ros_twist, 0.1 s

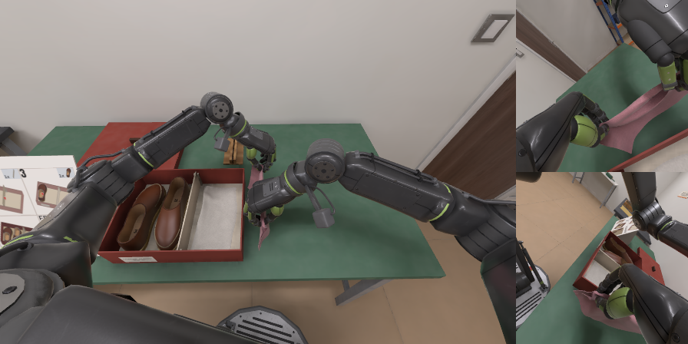R 330 65 158, 0 1 -100, -27 96 1, 0, tips 16 43 122, 21 58 125, 4 59 124, -13 54 121, -28 56 109. L 500 112 157, 0 -1 -100, -26 97 -1, 0, tips 16 -43 122, 21 -56 125, 5 -52 124, -13 -49 121, -27 -51 110. Base. Head 14 49. Camera 95 20 619, 63 16 -76, 25 -97 0

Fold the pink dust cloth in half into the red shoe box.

right_twist: {linear: {x: 0.003, y: 0.001, z: -0.001}, angular: {x: 0.00, y: 0.00, z: 0.00}}
right_gripper: {position: 0.000}
right_thumb: {thumb_x: 0.000, thumb_y: 0.000, thumb_z: 0.000}
right_index: {index_x: 0.000, index_y: 0.000, index_z: 0.000}
right_middle: {middle_x: 0.000, middle_y: 0.000, middle_z: 0.000}
right_ring: {ring_x: 0.000, ring_y: 0.000, ring_z: 0.000}
right_little: {little_x: 0.000, little_y: 0.000, little_z: 0.000}
left_twist: {linear: {x: 0.003, y: 0.001, z: -0.002}, angular: {x: 0.00, y: 0.00, z: 0.00}}
left_gripper: {position: 0.000}
left_thumb: {thumb_x: 0.000, thumb_y: 0.000, thumb_z: 0.000}
left_index: {index_x: 0.000, index_y: 0.000, index_z: 0.000}
left_middle: {middle_x: 0.000, middle_y: 0.000, middle_z: 0.000}
left_ring: {ring_x: 0.000, ring_y: 0.000, ring_z: 0.000}
left_little: {little_x: 0.000, little_y: 0.000, little_z: 0.000}
cmd_vel: {linear: {x: 0.005, y: 0.001}, angular: {z: 0.00}}
head: {pan: 0.00, tilt: 0.00}
